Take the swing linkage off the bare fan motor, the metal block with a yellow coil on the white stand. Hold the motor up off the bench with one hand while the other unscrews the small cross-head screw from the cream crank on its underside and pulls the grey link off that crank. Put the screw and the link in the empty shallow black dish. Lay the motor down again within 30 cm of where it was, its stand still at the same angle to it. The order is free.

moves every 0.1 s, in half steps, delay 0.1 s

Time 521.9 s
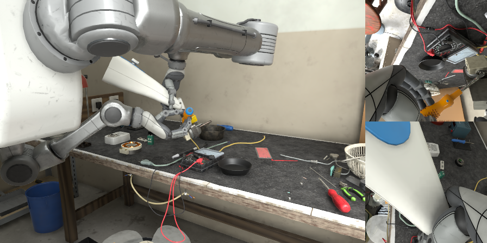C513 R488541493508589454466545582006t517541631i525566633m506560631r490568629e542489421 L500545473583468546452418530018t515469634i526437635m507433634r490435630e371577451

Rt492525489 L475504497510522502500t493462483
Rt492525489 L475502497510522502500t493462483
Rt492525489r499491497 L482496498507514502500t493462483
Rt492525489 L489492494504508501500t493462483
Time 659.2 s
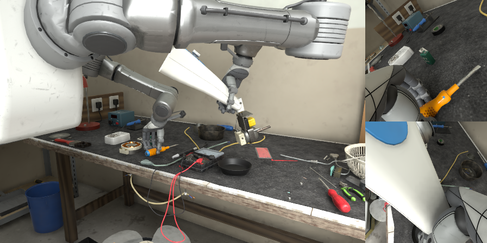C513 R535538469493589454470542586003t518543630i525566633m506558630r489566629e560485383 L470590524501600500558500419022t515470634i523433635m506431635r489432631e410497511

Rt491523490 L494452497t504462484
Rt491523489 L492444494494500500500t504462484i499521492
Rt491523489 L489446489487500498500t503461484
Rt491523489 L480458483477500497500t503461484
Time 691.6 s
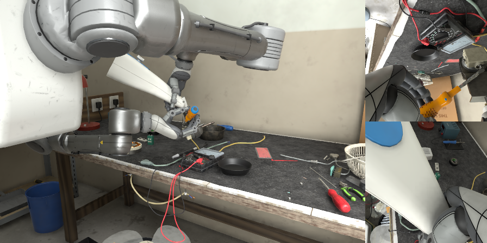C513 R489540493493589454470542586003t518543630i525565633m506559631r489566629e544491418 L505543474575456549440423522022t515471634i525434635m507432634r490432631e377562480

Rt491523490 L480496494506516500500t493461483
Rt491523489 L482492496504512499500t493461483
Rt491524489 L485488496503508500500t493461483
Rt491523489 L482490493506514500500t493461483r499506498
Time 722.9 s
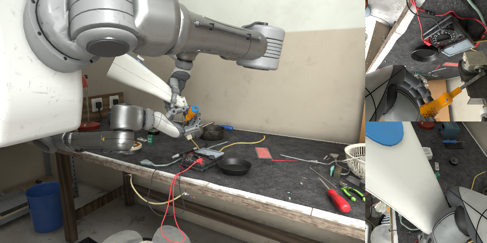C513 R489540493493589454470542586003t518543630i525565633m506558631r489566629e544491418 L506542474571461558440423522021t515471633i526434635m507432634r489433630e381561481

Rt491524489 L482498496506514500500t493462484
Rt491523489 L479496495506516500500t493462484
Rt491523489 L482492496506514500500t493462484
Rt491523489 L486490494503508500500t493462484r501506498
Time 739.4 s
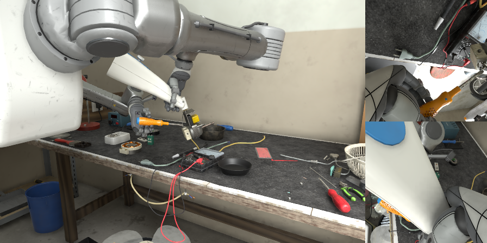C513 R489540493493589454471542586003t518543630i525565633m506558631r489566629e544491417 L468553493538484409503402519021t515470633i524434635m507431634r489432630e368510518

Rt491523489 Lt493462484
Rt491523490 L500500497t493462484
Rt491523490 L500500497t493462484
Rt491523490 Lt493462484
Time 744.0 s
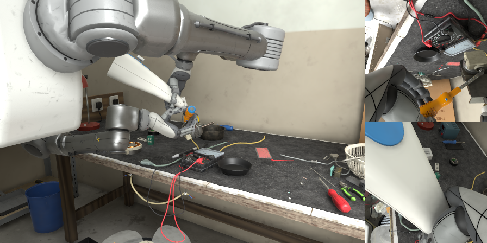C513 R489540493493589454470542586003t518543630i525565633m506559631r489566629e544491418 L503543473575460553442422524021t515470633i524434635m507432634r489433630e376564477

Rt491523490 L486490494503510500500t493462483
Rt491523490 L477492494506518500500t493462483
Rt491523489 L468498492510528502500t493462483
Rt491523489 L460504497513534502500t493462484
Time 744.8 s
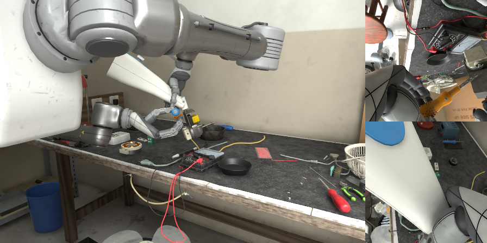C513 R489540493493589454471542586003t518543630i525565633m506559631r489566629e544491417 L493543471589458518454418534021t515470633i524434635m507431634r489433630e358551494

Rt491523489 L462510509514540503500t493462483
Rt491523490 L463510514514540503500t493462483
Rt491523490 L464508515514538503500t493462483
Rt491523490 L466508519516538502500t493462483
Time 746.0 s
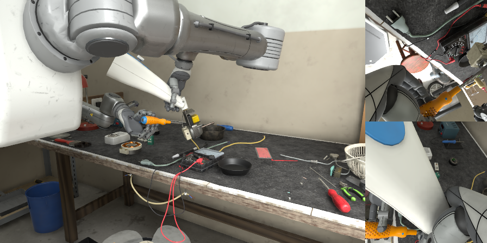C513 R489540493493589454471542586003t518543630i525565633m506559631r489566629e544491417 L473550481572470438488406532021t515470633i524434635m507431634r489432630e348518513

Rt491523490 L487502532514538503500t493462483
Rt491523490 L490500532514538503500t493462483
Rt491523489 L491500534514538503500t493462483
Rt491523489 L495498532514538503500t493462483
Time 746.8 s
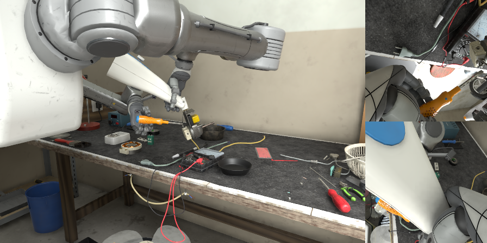C513 R489540493493589454471542586003t518543630i525565633m506559631r489566629e544491417 L468552492538484409504402519021t515470633i524434635m507431634r489432630e368507519

Rt491523489 Lt493462484
Rt491523489 Lt493462484
Rt491523490 L500498500501500499500t493462484
Rt491523490 L499496501t493462484
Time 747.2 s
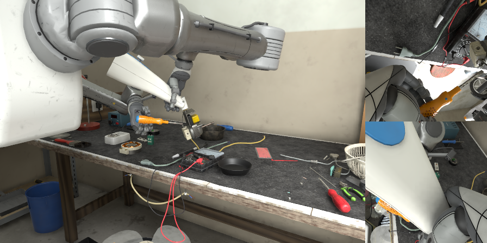C513 R489540493493589454471542586003t518543630i525565633m506559631r489566629e544491417 L468552492538484409503402519021t515470633i524434635m507431634r490432630e368507519

Rt491523490 L499498499501498499500t493462484
Rt491523490 Lt493462484
Rt491523489 L500500497t493462484
Rt491523489 L500500497t493462484
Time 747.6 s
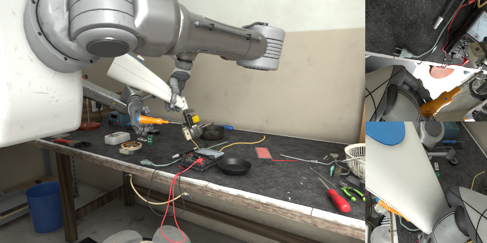C513 R489540493493589454471542586003t518543630i525565633m506559631r489566629e544491417 L468552493539484409502402518021t515470633i524434635m507431634r490432630e367507519

Rt491523490 L500502497t493462484
Rt491523490 L500502497t493462484
Rt491523490 Lt493462484
Rt491523490 Lt493462484
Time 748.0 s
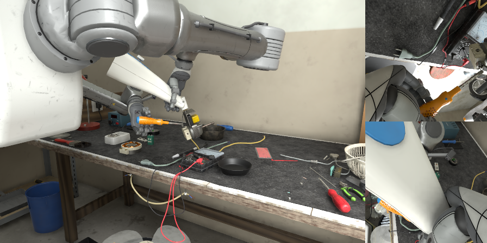C513 R489540493493589454471542586003t518543630i525565633m506559631r489566629e544491417 L468552493539484409502402518021t515470633i524434635m507431634r490432630e368508519

Rt491523489 Lt493462484
Rt491523489 Lt493462484
Rt491523490 Lt493462484
Rt491523490 L499496493499496499500t493462484
Rt491523490 L499498490499494499500t493462484
Rt491523490 L500500492t493462484
Rt491523489 Lt493462484
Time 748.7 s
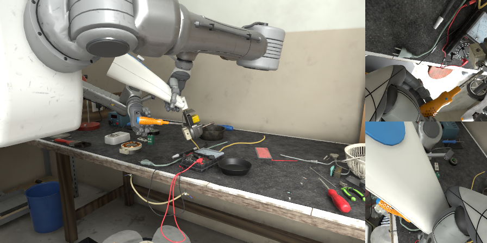C513 R489540493493589454471542586003t518543630i525565633m506559631r489566629e544491417 L468552492541483410501402519021t515470633i524434635m507431634r490432630e366508519

Rt491523489 L500500497t493462484
Rt491523490 L500502497t493462484
Rt491523490 Lt493462484
Rt491523490 L500500497t493462484
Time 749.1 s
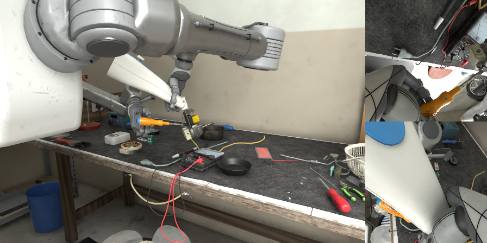C513 R489540493493589454471542586003t518543630i525565633m506559631r489566629e544491417 L468553492541483410501402519021t515470633i524434635m507431634r490432630e367509518

Rt491523489 L500500497t493462484
Rt491523489 L500502497t493462484
Rt491523490 Lt493462484
Rt491523490 Lt493462484
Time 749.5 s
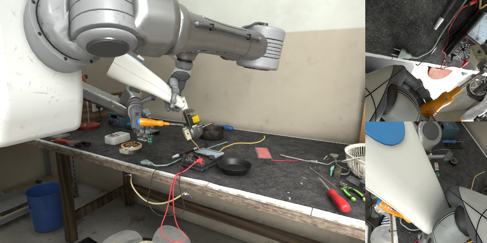C513 R489540493493589454471542586003t518543630i525565633m506559631r489566629e544491417 L469554492541483410501402519021t515470633i524434635m507431634r490432630e367509518

Rt491523490 Lt493462484i499516494r500505499
Rt491523490 Lt493462484
Rt491523489 L500496494500496500500t493462484
Rt491523489 L500498486497488500500t493462484i497515494r500506498
Rt491523490 L503498475493478498500t493462484e470512495
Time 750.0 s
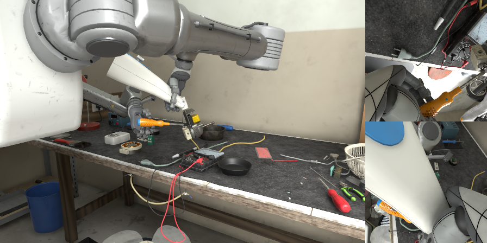C513 R489540493493589454471542586003t518543630i525565633m506559631r489566629e544491417 L469554492541483410501402519021t515470633i526434635m507431634r490432631e366509518

Rt491523490 L506498466489470497500t493462484
Rt491523490 L509498463487466496500t493462484i498516494
Rt491523489 L512496461486462497500t493462484
Rt491523489 L515494461486460497500t493462483m499510497
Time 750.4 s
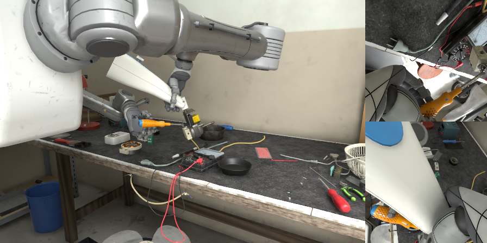C513 R489540493493589454470542586003t518543630i525565633m506559631r489566629e544491417 L471554487557477421495403525021t515470633i526434635m507431634r490432630e358513517

Rt491523489 L518494461486460497500t493462484i497515495
Rt491523490 L520494461486462497500t493462484
Rt491523490 L522492462486460497500t493462484
Rt491523489 L525490465485460496500t493462483i497515494
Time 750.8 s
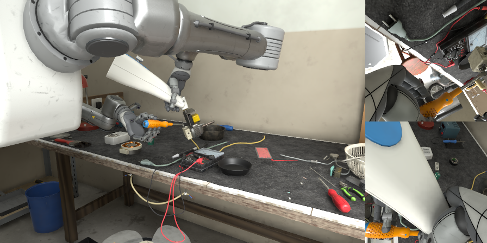C513 R489540493493589454470542586003t518543630i525565633m506559631r489566629e544491418 L475553480575469442486406532021t515470633i526434635m507431634r490432630e349520512

Rt491523489 L527490465485460496500t493462484
Rt491523489 L530490468485460496500t493462484
Rt491523490 L531490472486460497500t493462484
Rt491523490 L533488474486460497500t493462484
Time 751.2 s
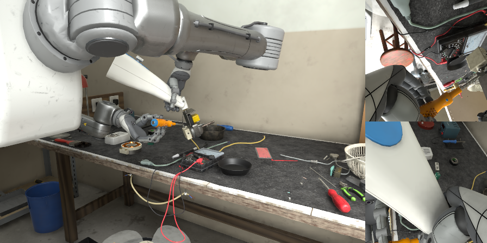C513 R489540493493588454470542586003t518543630i525565633m506559631r489566629e544491418 L481551475587462469474410535021t515470633i525434635m507432634r490432630e345531506

Rt491523489 L534486478486460497500t493462484
Rt491523489 L536486479485462496500t493462484r499504499
Rt491523489 L537486481485460496500t493462484e539572451
Rt491523490 L537486484486460497500t493462484e547574445
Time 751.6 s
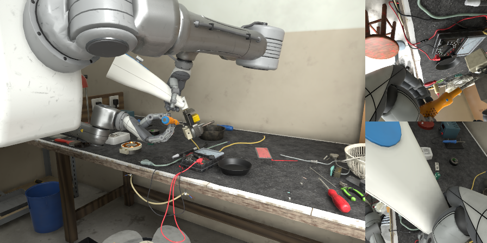C513 R489540493493589454470542586003t518543630i525565633m506559631r489566629e544491418 L489548472591459498462414535021t515470633i525434635m507432634r489433630e350542499

Rt491523490 L538486488486460497500t493462484r500505499e556570443
Rt491523490 L538484491487460496500t493462484e562564440
Rt491523489 L540484495486460494500t493462484i498516494
Rt491523489 L540484498486460497500t493462484
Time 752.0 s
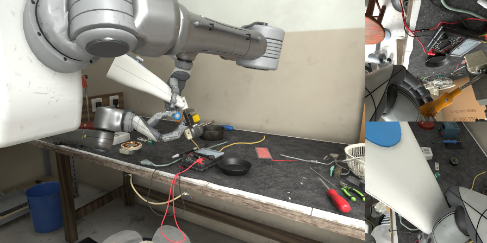C513 R489540493493589454470542586003t518543630i525565633m506559631r489566629e544491418 L496546472587458527451418531021t515470633i525434635m507432634r489433630e360556489

Rt491523489 L540484501486460497500t493462484
Rt491523490 L534484503487464496500t493462483i497515494
Rt491523490 L528486503490468496500t493462483
Rt491523490 L520490503492476497500t493462484
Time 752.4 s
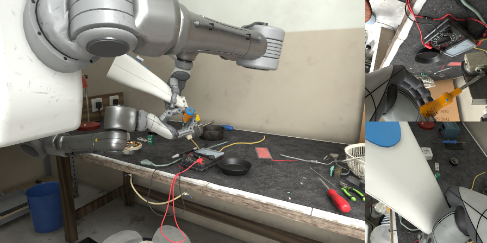C513 R489540493493589454470542586003t518543630i526565633m506559631r489566629e544491418 L504543473575460552442422524021t515470633i525434635m507432634r489433630e375566475

Rt491523489 L510494502494486497500t493462484i498516494
Rt491523489 Lt493462484
Rt491523490 Lt493462484
Rt491523490 L497496500500500500500t493462484
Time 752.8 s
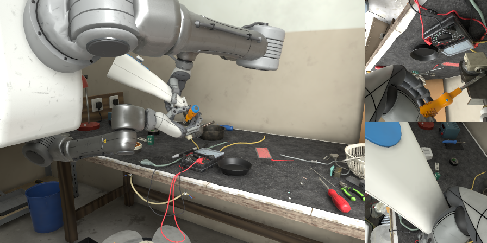C513 R489540493493589454470542586003t518543630i526565633m506559631r489566629e544491418 L506542474568461562438424520021t515470633i525434635m507432634r489433630e381568469

Rt491523490 Lt493462484
Rt491523489 Lt493462484
Rt491523489 L496498499500502500500t493462484
Rt491523490 L489498497503508500500t493462484
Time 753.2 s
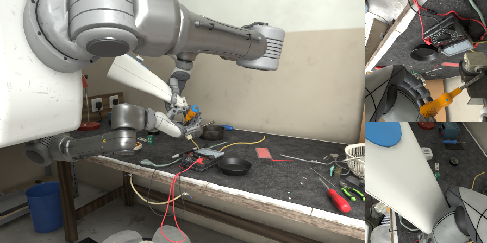C513 R489540493493589454470542586003t518543630i526565633m506559631r489566629e544491418 L506542474569461561439424521021t515470633i525434635m507432634r489433630e381568469

Rt491523490 L483500494506514500500t493462484
Rt491523490 L480498494506514500500t493462484
Rt491523489 L480494494506512500500t493462484
Rt491523489 L485490496503510500500t493462484r500506498
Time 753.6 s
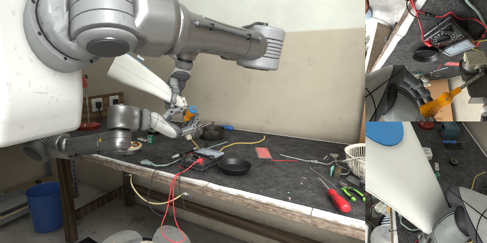C513 R489540493493589454470542586003t518543630i525565633m506559631r489566629e544491418 L504543473573460556441423523021t515470633i525434635m507431634r489433631e376566474

Rt491523490 L486490494503510500500t493462484
Rt491523490 L477492494507518502500t493462484
Rt491523490 L466498494510528502500t493462484
Rt491523489 L460504497513534502500t493462484
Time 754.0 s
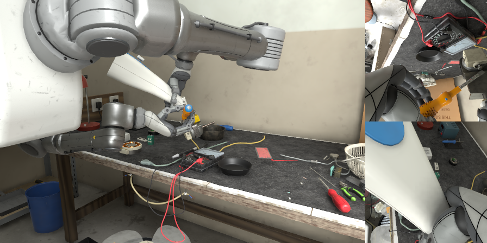C513 R489540493493589454470542586003t518543630i525565633m506559631r489566629e544491417 L501541472578459547444422526021t515470633i525434635m507431634r489432631e371563479

Rt491523489 L460510499514536503500t493462484
Rt491523490 L460512502514538503500t493462484
Rt491523490 L462510504514540503500t493462484
Rt491523490 L462510507514540503500t493462484
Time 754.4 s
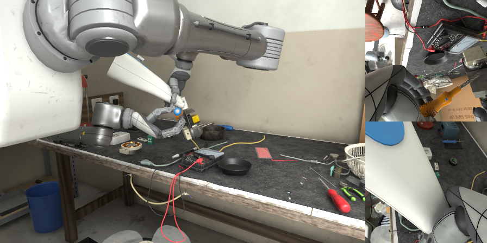C513 R489540493493589454471542586003t518543630i525565633m506559631r489566629e544491417 L494543471588458522452418532021t515470633i525434635m507431634r489432631e358553492

Rt491523490 L462510512514538503500t493462484
Rt491523489 L463510514514538503500t493462484
Rt491523489 L464508515514538503500t493462484
Rt491523490 L466508517514540503500t493462484
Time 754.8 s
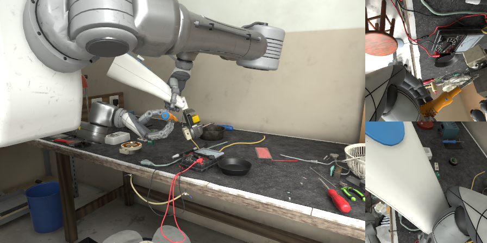C513 R489540493493589454471542586003t518543630i525565633m506559631r489566629e544491417 L486546472591459494463414535021t515470633i525434635m507431634r489432631e347539501

Rt491523490 L467508521514540503500t493462484
Rt491523490 L467506524514538503500t493462484
Rt491523490 L470506526514538503500t493462484
Rt491523489 L473504527514540503500t493462484e519440534
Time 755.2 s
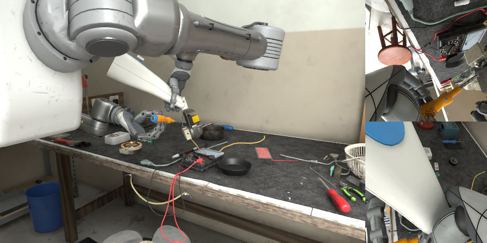C513 R489540493493589454471542586003t518543630i525565633m506559631r489566629e544491417 L479548475587462467475410536021t515470633i525434635m507431634r489432631e344527508

Rt491523489 L476504529514540503500t493462484
Rt491523490 L478502529514538503500t493462484
Rt491523490 L480502531517538503500t493462484
Rt491523490 L484502532517538503500t493462484
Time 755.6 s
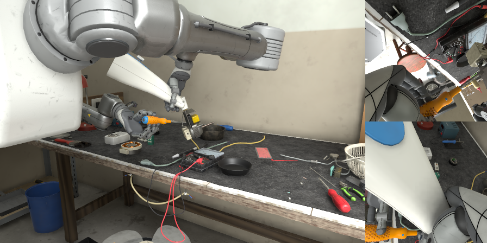C513 R489540493493589454471542586003t518543630i525565633m506559631r489566629e544491417 L473549480575468442486407533021t515470633i525434635m507431634r489432631e347516514

Rt491523490 L487502532514540503500t493462484
Rt491523489 L490502535514540503500t493462484
Rt491523489 L491500534514538503500t493462484
Rt491523490 L495498532514536503500t493462484
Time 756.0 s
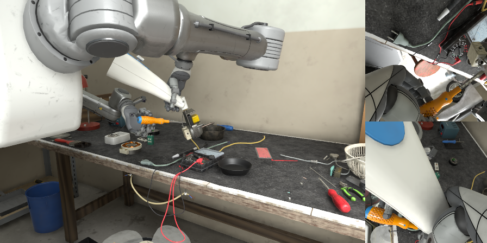C513 R489540493493589454471542586003t518543630i525565633m506559631r489566629e544491417 L470550486559475423494404527021t515470633i525434635m507431634r489432631e357509518

Rt491523490 L497498525511530503500t493462484
Rt491523490 L500498514507518502500t493462484
Rt491523490 Lt493462484
Rt491523489 Lt493462484
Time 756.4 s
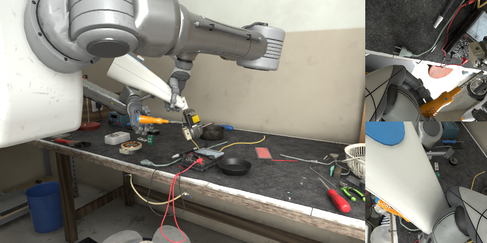C513 R489540493493589454471542586003t518543630i525565633m506559631r489566629e544491417 L468551492540483410502402519021t515470633i525434635m507431634r489432631e367506519

Rt491523489 L499496496t493462484
Rt491523490 Lt493463484
Rt491523490 L499500501501502501500t493463484
Rt491523490 L499502504501504501500t493463484
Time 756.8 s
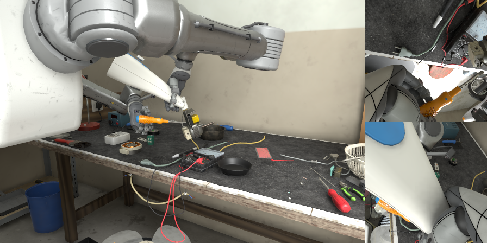C513 R489540493493589454471542586003t518543630i525565633m506559631r489566629e544491417 L468551492539484410502402519021t515470633i525434635m507431634r489432631e367505519

Rt491523490 L500500503501506501500t493463484
Rt491523489 L500498500t493463484
Rt491523489 L499498499t493463484
Rt491523490 L499500499t493463484
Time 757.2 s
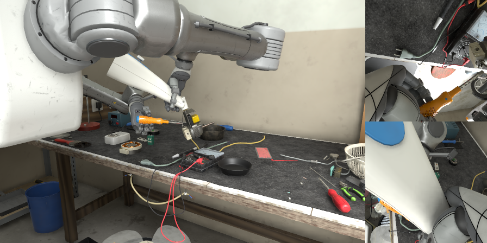C513 R489540493493589454471542586003t518543630i525565633m506559631r489566629e544491417 L468552493537485408503402518021t515470633i525434635m507431634r489432631e369505519

Rt491523490 L500500497t493463484r501507497
Rt491523490 L500500497t493463484e511500500
Rt491523489 Lt493463484e511498500
Rt491523489 Lt493463484r500506498
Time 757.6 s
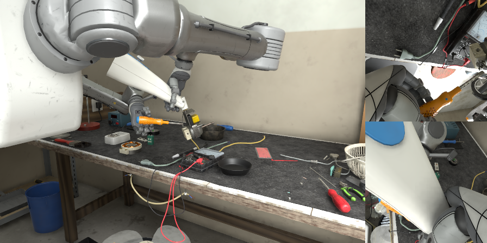C513 R489540493493589454471542586003t518543630i525565633m506559631r489566629e544491417 L468552493537485408503402518021t515470633i525434635m507431634r490432631e370505519

Rt491523490 Lt493463484
Rt491523490 Lt493463484
Rt491523490 Lt493463484
Rt491523490 L499498496500498500500t493463484
Rt491523489 Lt493463484
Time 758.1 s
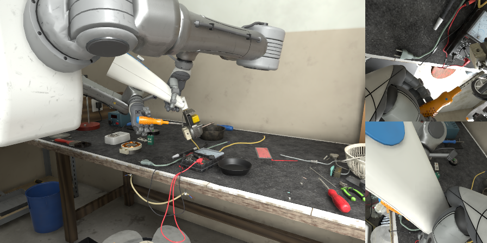C513 R489540493493589454471542586003t518543630i525565633m506559631r489566629e544491417 L468552493537485408503402518021t515470633i525434635m507431634r489432631e370505519

Rt491523489 L500500497t493463484
Rt491523490 L500500497t493463484
Rt491523490 L500502497t493463484
Rt491523490 Lt493463484
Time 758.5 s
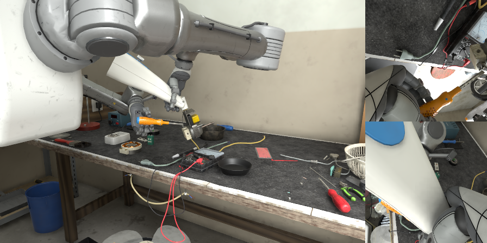C513 R489540493493589454471542586003t518543630i525565633m506559631r489566629e544491417 L468553493538484409503402518021t515470633i525434635m507431634r489432631e370505519

Rt491523489 L500500497t493463484
Rt491523489 L500500497t493463484
Rt491523490 L500502497t493463484
Rt491523490 Lt493463484
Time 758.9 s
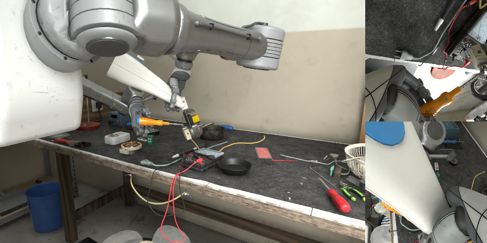C513 R489540493493589454471542586003t518543630i525565633m506559631r489566629e544491417 L468553493538484409503402518021t515470633i525434635m507431634r489432631e370506519

Rt491523490 Lt493463484
Rt491523489 Lt493463484
Rt491523489 Lt493463484
Rt491523490 Lt493463484
Rt491523490 L500498494500496500500t493463484
Rt491523490 L502498487497488500500t493463484
Rt491523490 L503500477493480498500t493463484
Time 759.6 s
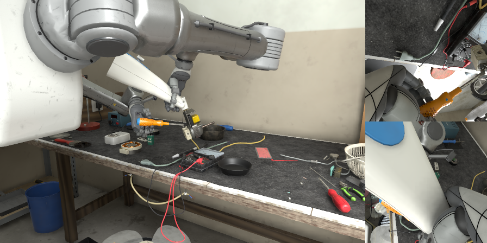C513 R489540493493589454471542586003t518543630i525565633m506559631r489566629e544491417 L468554493538484409503402518021t515470633i525434635m507431634r489432631e369506519

Rt491523489 L505500468490472498500t493463484
Rt491523489 L506498463489468497500t493463484
Rt491523489 L508496462487464498500t493462484
Rt491523490 L510496459484464498500t493462484
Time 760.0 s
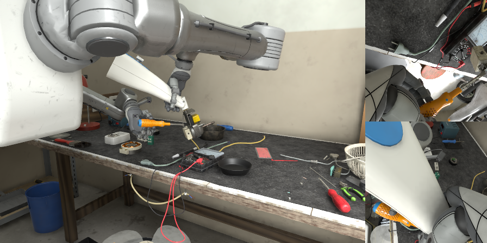C513 R489540493493589454471542586003t518543630i525565633m506559631r489566629e544491417 L470554488553479418497403524021t515470633i525434635m507431634r489432631e360510518

Rt491523490 L515496461484462498500t493462484
Rt491523489 L518494461486462497500t493462484e465536481
Rt491523489 L519492462486462497500t493462484
Rt491523489 L522492465486464497500t493462484
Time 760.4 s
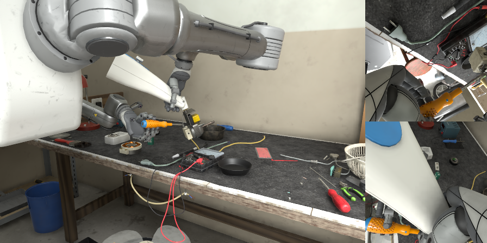C513 R489540493493588454470542586003t518543630i525565633m506559631r489566629e544491418 L474553482572470437488406531021t515470633i525434635m507431634r490432631e351517514

Rt491523490 L523492466486464497500t493462484
Rt491523490 L527490468486462497500t493462484
Rt491523489 L529490469486462497500t493462484
Rt491523489 L530490471486462497500t493462484
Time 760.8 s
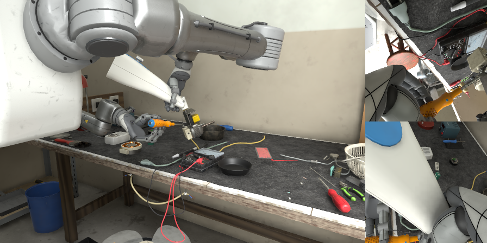C513 R489540493493588454470542586003t518543630i525565633m506559631r489566629e544491418 L479551477585464461478409535021t515470633i525434635m507431634r490432631e346526509

Rt491523489 L530490474486462497500t493462484
Rt491523490 L533488476485462496500t493462484
Rt491523490 L533486479485462496500t493462484
Rt491523489 L534486481486462497500t493462484
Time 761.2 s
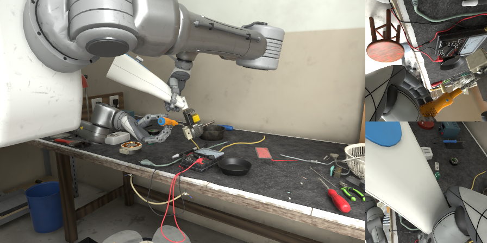C513 R489540493493589454470542586003t518543630i525565633m506559631r489566629e544491418 L485550473590460485468412536021t515470633i525434635m507431634r490432630e347538502

Rt491523489 L536486485486462497500t493462484
Rt491523489 L537486486486462497500t493462484e549574438
Rt491523490 L537484489487462496500t493462484e555574433
Rt491523490 L537484492487462496500t493462484
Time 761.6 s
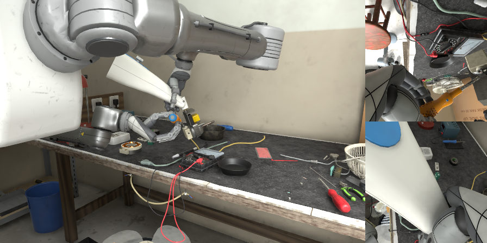C513 R489540493493589454470542586003t518543630i525565633m506559631r489566629e544491418 L493547472589458516455417534021t515470633i525434635m507432634r489433630e355552492

Rt491523490 L538484496486462497500t493462484
Rt491523489 L538486499486462497500t493462484
Rt491523489 L537486501487462496500t493462484
Rt491523489 L533486502487466496500t493462484
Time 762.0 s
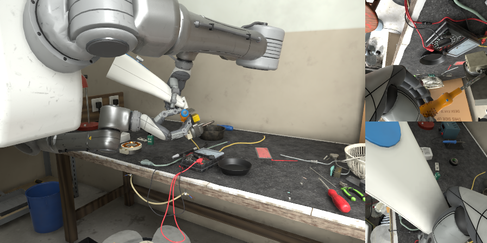C513 R489540493493589454470542586003t518543630i525565633m506559631r489566629e544491418 L500544472582459539447421529021t515470633i525434635m507432634r489433630e368564479

Rt491523490 L525486503489470497500t493462484
Rt491523490 L518488504492478497500t493462484
Rt491523490r500493498 L510492502494488497500t493462484
Rt491523489 Lt493462484
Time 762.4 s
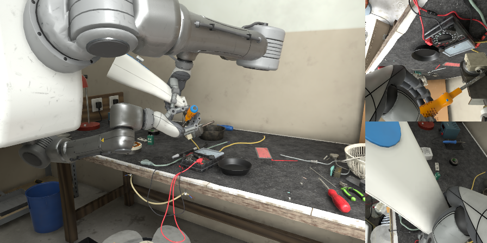C513 R489540493493589454470542586003t518543630i526565633m506559631r489566629e544491418 L506542474570462561439424522021t515470633i525434635m507431634r489433630e380570467

Rt491523489 Lt493462484
Rt491523489 Lt493462484
Rt491523490 Lt493462484
Rt491523490 Lt493462484
